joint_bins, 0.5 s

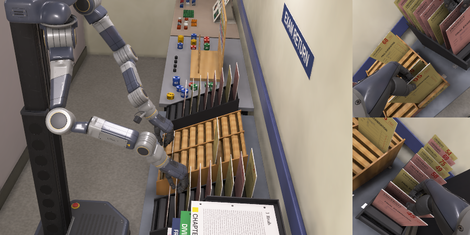R joints 75 38 -83 65 51 -39 -19, 515 -381 932, 0 1 -100, 99 11 0, 4, tips 15 38 124, 21 58 125, 4 56 125, -13 56 122, -28 59 109. L joints -9 33 -72 63 -4 -64 71, 445 -102 928, 0 5 -100, -98 18 1, 0, tips 15 -42 125, 21 -55 126, 4 -54 125, -13 -50 121, -28 -52 109. Torso joints 823. Base. Camera 546 -1626 2014, -3 85 -53, 100 5 3

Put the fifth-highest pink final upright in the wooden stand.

128 128 128 127 129 128 128 0 129 133 127 128 125 128 129 126 128 128 124 127 129 123 128 142 115 125 121 117 155 133 1 128 128 128 128 128 128 128 128 128 128 128 128 128 128 128 128 128 128 128
